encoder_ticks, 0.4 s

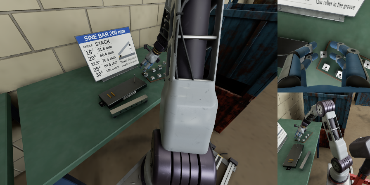R joints 48 30 103 44 39 -3, 787 -380 88, 50 10 -86, 21 -98 0, 34, tips 18 -25 147, 18 25 147, -18 25 147, -18 -25 147. Torso joints 382. Camera 285 134 480, 55 -50 -67, -67 -74 0
2592,2386,3221,2553,2495,2014,34,18,-25,147,18,25,147,-18,25,147,-18,-25,147,382

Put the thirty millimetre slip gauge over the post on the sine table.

2594,2401,3224,2571,2484,1989,34,18,-25,147,18,25,147,-18,25,147,-18,-25,147,382
